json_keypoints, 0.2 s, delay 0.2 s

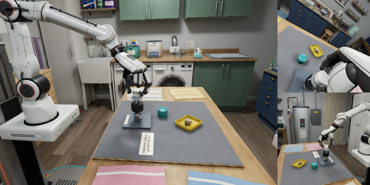R 581 34 1046, -2 -1 -100, 96 -27 -2, 53, tips 22 30 177, 34 104 179, 9 103 178, -14 57 94, -30 56 84. Camera 698 -741 1331, -12 93 -35, 99 12 -3
{"arm": {"points": [583.1, 34.9, 1165.8, 545.9, 43.8, 1046.4, 615.8, 24.3, 1045.3], "thumb": [21.6, 29.5, 176.7], "index": [34.0, 103.7, 178.5], "middle": [9.1, 103.1, 177.8], "ring": [-13.9, 57.1, 93.6], "little": [-30.5, 55.7, 84.2]}}

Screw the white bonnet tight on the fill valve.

{"arm": {"points": [583.0, 32.1, 1168.3, 546.2, 29.7, 1048.5, 618.5, 34.0, 1048.2], "thumb": [21.4, 29.3, 176.7], "index": [34.0, 103.6, 178.5], "middle": [9.1, 102.8, 177.8], "ring": [-14.0, 57.3, 93.0], "little": [-29.9, 55.2, 84.4]}}
